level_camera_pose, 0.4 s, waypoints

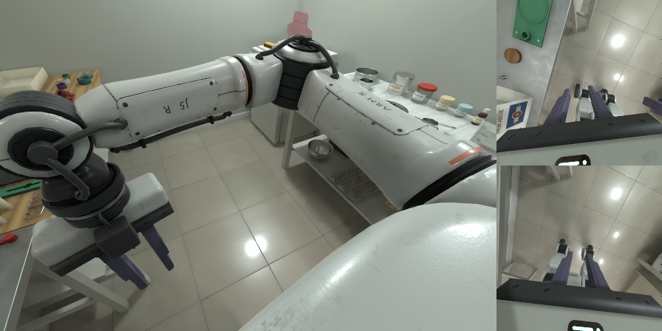R -157 356 121, 7 99 -8, 78 0 63, 34. L -338 325 -8, 0 100 0, 58 0 82, 45. Base. Camera 1360, 0 69 72, 100 0 0
R461589280507599492578500563034 L415581248500600500558500582045 B500500500

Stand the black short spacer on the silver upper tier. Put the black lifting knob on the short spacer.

B626512614
